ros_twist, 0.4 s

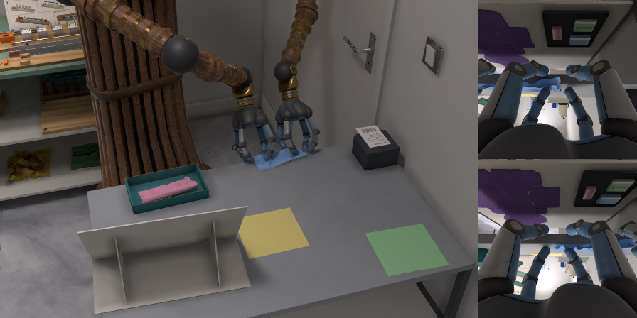R 507 187 0, 64 -16 -75, 69 55 47, 55, tips 0 -37 179, 37 0 179, 0 38 179, -37 0 179. L 549 342 2, 64 -17 -75, -34 81 -47, 55, tips 0 37 179, 37 0 179, 0 -37 179, -37 0 179. Base. Camera 1887 -674 1296, -68 39 -62, 50 87 -1

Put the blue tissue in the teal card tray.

right_twist: {linear: {x: 0.007, y: 0.005, z: -0.005}, angular: {x: -0.18, y: -0.66, z: 0.01}}
right_gripper: {position: 0.028}
right_thumb: {thumb_x: 0.000, thumb_y: 0.040, thumb_z: 0.000}
right_index: {index_x: -0.042, index_y: 0.000, index_z: -0.002}
right_middle: {middle_x: 0.001, middle_y: -0.018, middle_z: 0.000}
right_ring: {ring_x: 0.010, ring_y: 0.001, ring_z: 0.000}
left_twist: {linear: {x: 0.004, y: -0.008, z: -0.006}, angular: {x: -0.16, y: -0.65, z: -0.01}}
left_gripper: {position: 0.022}
left_thumb: {thumb_x: 0.000, thumb_y: -0.040, thumb_z: 0.001}
left_index: {index_x: -0.043, index_y: 0.000, index_z: 0.000}
left_middle: {middle_x: 0.000, middle_y: 0.041, middle_z: 0.000}
left_ring: {ring_x: 0.041, ring_y: 0.000, ring_z: -0.001}
cmd_vel: {linear: {x: 0.000, y: 0.000}, angular: {z: 0.000}}
